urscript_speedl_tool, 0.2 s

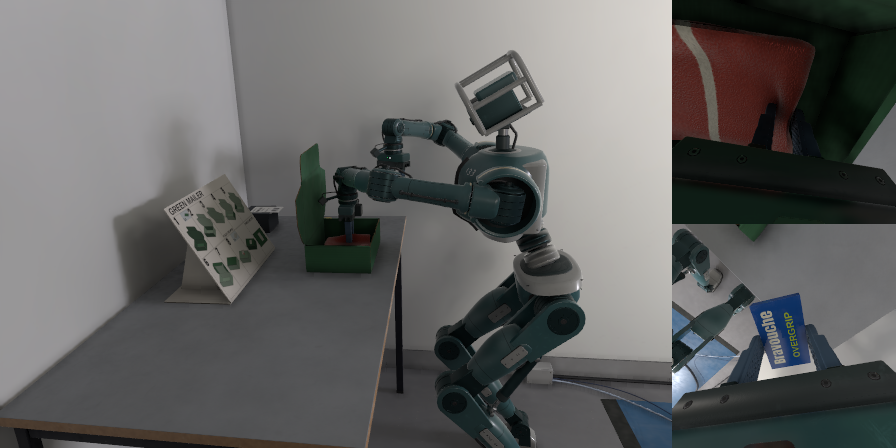R 182 435 1792, -1 100 -1, -77 0 64, 53. L 17 562 1629, 1 100 -1, 20 0 98, 21. Base. Camera 600, -2 30 95, 100 5 0

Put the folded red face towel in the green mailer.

speedl(in_tool([0.000, 0.000, 0.000, 0.00, 0.00, 0.00]), a=5) # right
rq_move(146) # right
speedl(in_tool([0.000, 0.026, -0.005, -0.02, 0.01, -0.02]), a=5) # left
rq_move(157) # left
set_base([0.000, 0.000, 0.00])
